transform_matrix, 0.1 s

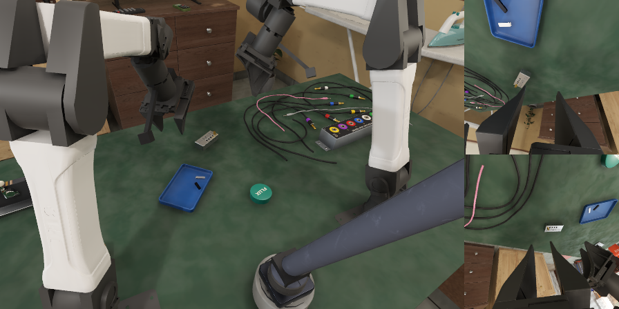R 425 -163 954, 11 43 -89, -80 58 18, 29. L 411 77 899, 28 -33 -90, 64 76 -8, 53. Camera -145 192 1307, 67 -35 -66, -42 -91 5
right matrix: -0.594 -0.797 0.108 0.425 -0.693 0.576 0.435 -0.163 -0.409 0.183 -0.894 0.954; gripper: 0.029
left matrix: -0.715 0.641 0.280 0.411 0.556 0.764 -0.328 0.077 -0.424 -0.079 -0.902 0.899; gripper: 0.053

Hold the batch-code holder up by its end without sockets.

right matrix: -0.491 -0.867 0.089 0.429 -0.735 0.467 0.492 -0.145 -0.468 0.176 -0.866 0.956; gripper: 0.026
left matrix: -0.631 0.714 0.303 0.413 0.604 0.697 -0.387 0.048 -0.488 -0.061 -0.871 0.890
